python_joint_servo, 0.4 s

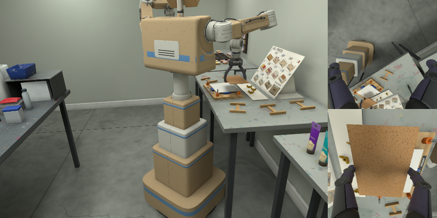R joints 100 28 -113 120 -70 -2 42, 318 -208 927, 0 -1 -100, -75 67 0, 121, tips 0 -72 147, 0 65 146. L joints 143 43 -140 90 -81 35 -47, 391 429 1129, 0 0 -100, 98 18 0, 126, tips 0 101 127, 0 -103 129. Torso joints 555. Base. Camera -1124 -948 1412, 65 65 -40, 68 -73 -6
right.servo_j([1.748, 0.487, -1.966, 2.094, -1.229, -0.031, 0.732])
right.gripper.move(0.121)
right.move_thumb(0.000, -0.072, 0.147)
right.move_index(0.000, 0.065, 0.146)
left.servo_j([2.490, 0.754, -2.445, 1.565, -1.419, 0.612, -0.814])
left.gripper.move(0.126)
left.move_thumb(0.000, 0.101, 0.127)
left.move_index(0.000, -0.103, 0.129)
torso.move(0.555)
base.move(0.000, 0.000, 0.000)

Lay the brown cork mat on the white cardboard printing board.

right.servo_j([1.671, 0.236, -1.953, 2.007, -1.190, -0.092, 0.899])
right.gripper.move(0.107)
right.move_thumb(0.000, -0.050, 0.152)
right.move_index(0.000, 0.030, 0.148)
left.servo_j([2.480, 0.761, -2.442, 1.574, -1.410, 0.601, -0.803])
left.move_thumb(0.000, 0.102, 0.126)
torso.move(0.560)
